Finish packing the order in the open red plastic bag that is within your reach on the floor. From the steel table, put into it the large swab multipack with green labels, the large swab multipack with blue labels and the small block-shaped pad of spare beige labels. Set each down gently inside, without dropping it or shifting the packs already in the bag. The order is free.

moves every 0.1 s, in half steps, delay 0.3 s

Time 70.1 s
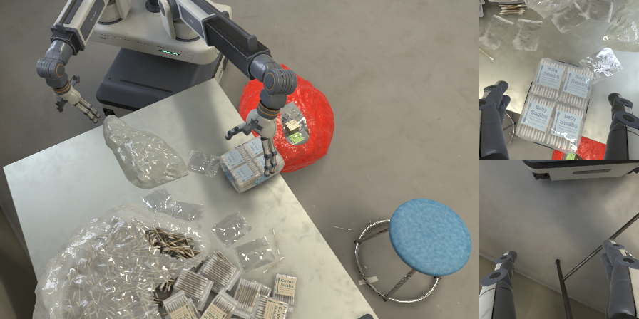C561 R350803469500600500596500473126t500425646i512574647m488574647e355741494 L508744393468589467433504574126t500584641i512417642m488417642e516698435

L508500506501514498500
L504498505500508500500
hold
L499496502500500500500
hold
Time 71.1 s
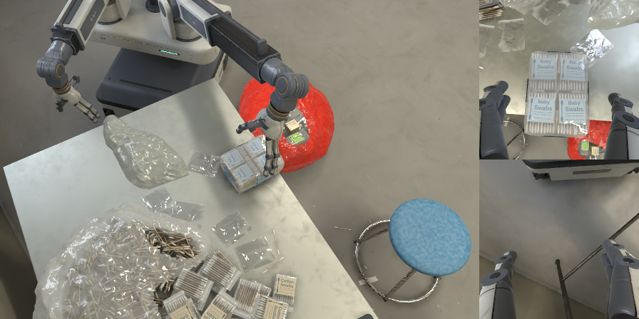C561 R350803469500600500596500473126t500425646i512574647m488574647e355741494 L512745396463590475451504587126t500584641i512417642m488417642e523698432

L498544499
L500540500
L500530500
L500520500
L499508502
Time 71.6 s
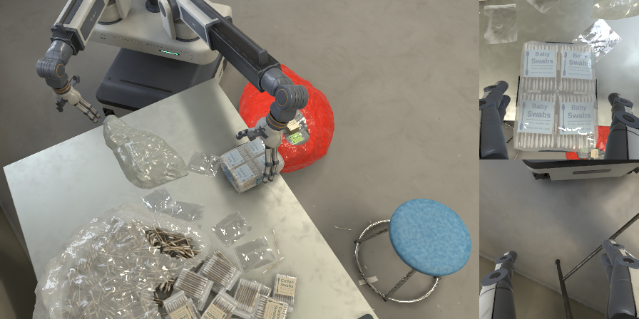C561 R350803469500600500596500473126t500425646i512574647m488574647e355741494 L512754395462590478451500587126t500584641i512417642m488417642e524705430

hold
hold
hold
hold
Lt500489505i500508504m500507504
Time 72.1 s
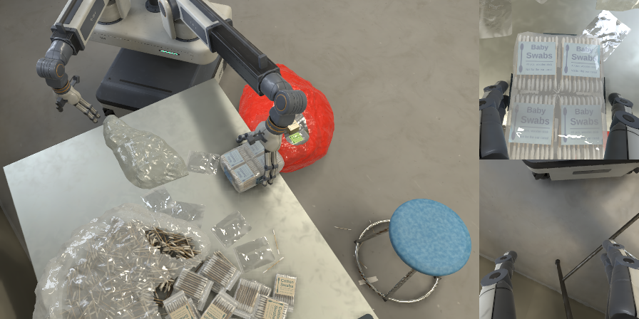C561 R350803469500600500596500473126t500425646i512574647m488574647e355741494 L512759395462590478451501587126t500584641i512417642m488417641e523710430

Lt500484505i500513505m500512505
Lt500486504m500501500
Lt500504499i500509502m500498499
Lt500507498i500504502m500501501
Lt500494503i500512504m500514506
Lt500474507i500520505m500522507
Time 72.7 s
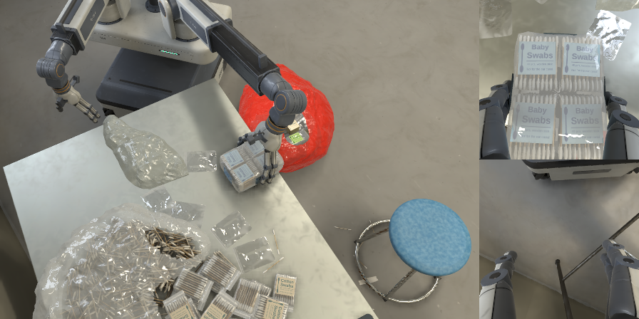C561 R350803469500600500596500473126t500425646i512574647m488574647e355741494 L512759395462590478451501587126t500573644i512427646m488422644e523710430

Lt500468507i500523505m500522506
Lt500469506i500523503m500521505
Lt500467505i500529500m500523505
Lt500472504i500529500m500521504
hold
